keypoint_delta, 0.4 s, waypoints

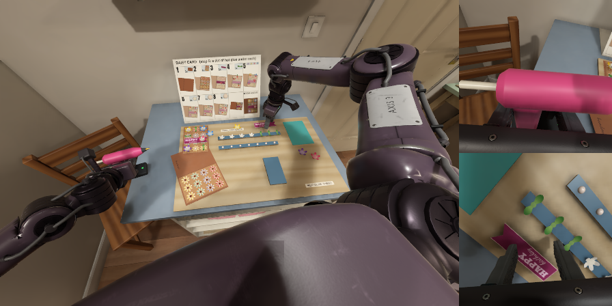R 199 545 563, 0 100 0, -55 0 -83, 48. L -372 464 285, -29 55 78, 94 0 35, 47. Base. Head -23 55. Camera 600, 0 82 57, 100 0 0

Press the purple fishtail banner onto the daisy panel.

R495502512482501507519501490 L500500500495500498504500501 B500500500
